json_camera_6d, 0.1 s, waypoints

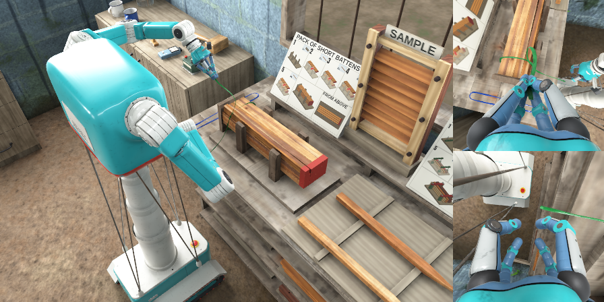R -149 61 1711, 2 66 75, 100 -1 -2, 36, tips 0 -25 123, 25 0 123, 0 25 123, -24 0 123. L -52 -310 1672, 56 80 20, -9 30 -95, 0, tips 0 5 125, 6 0 128, 0 -6 128, -6 0 128. Base. Camera 2093, -6 -70 -71
{"right": {"position": [-0.149, 0.061, 1.711], "rotation": [0.005, -0.749, 0.662, 1.000, -0.012, -0.021], "gripper": 0.036, "thumb": [0.000, -0.025, 0.123], "index": [0.025, 0.000, 0.123], "middle": [0.000, 0.025, 0.123], "ring": [-0.024, 0.000, 0.123]}, "left": {"position": [-0.052, -0.310, 1.672], "rotation": [0.822, -0.515, -0.245, -0.094, 0.302, -0.949], "gripper": 0.000, "thumb": [0.000, 0.005, 0.125], "index": [0.006, 0.000, 0.128], "middle": [0.000, -0.006, 0.128], "ring": [-0.006, 0.000, 0.128]}, "base": [0.000, 0.000, 0.000]}

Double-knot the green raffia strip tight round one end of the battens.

{"right": {"position": [-0.138, 0.052, 1.677], "rotation": [-0.098, -0.769, 0.631, 0.995, -0.068, 0.072], "gripper": 0.036, "thumb": [0.000, -0.025, 0.123], "index": [0.025, 0.000, 0.123], "middle": [0.000, 0.025, 0.123], "ring": [-0.024, 0.000, 0.123]}, "left": {"position": [-0.082, -0.296, 1.687], "rotation": [0.783, -0.568, -0.252, -0.131, 0.245, -0.961], "gripper": 0.000, "thumb": [0.000, -0.013, 0.114], "index": [-0.024, 0.000, 0.110], "middle": [0.000, 0.025, 0.109], "ring": [0.025, 0.000, 0.109]}, "base": [0.000, 0.000, 0.000]}
